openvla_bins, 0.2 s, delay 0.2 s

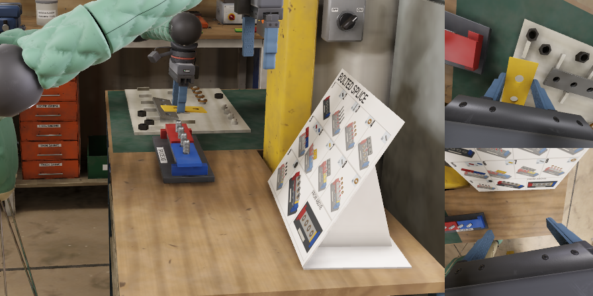R 65 -168 1351, -3 95 30, 28 30 -91, 110. L -119 -117 2016, -10 95 28, -27 -30 91, 54. Camera 581, 3 -95 -30

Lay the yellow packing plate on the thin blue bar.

129 128 128 128 128 128 255 131 134 104 130 101 118 101
